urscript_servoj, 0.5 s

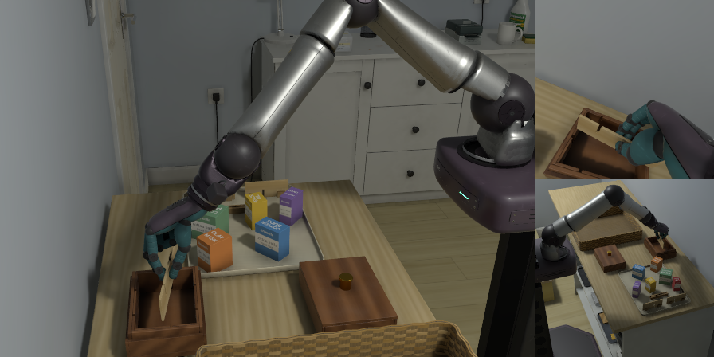R joints 11 57 32 83 -90 20 92, 709 125 109, 7 19 -98, 99 -15 5, 0, tips 15 39 125, 24 54 126, 7 53 126, -10 43 56, -22 42 51. Torso joints 723. Base. Camera 681 1018 725, -15 -88 -45, -99 16 0
servoj([0.1870, 0.9975, 0.5501, 1.4426, -1.5777, 0.3576, 1.6028])
rq_move(255)
set_thumb([0.015, 0.039, 0.125])
set_index([0.024, 0.054, 0.126])
set_middle([0.007, 0.053, 0.126])
set_ring([-0.010, 0.043, 0.056])
set_little([-0.022, 0.042, 0.051])
set_torso([0.723])
set_base([0.000, 0.000, 0.0000])

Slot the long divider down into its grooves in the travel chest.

servoj([0.2378, 1.0098, 0.5779, 1.4469, -1.5501, 0.2655, 1.4161])
set_thumb([0.016, 0.049, 0.121])
set_index([0.023, 0.050, 0.123])
set_middle([0.006, 0.047, 0.123])
set_little([-0.021, 0.042, 0.051])
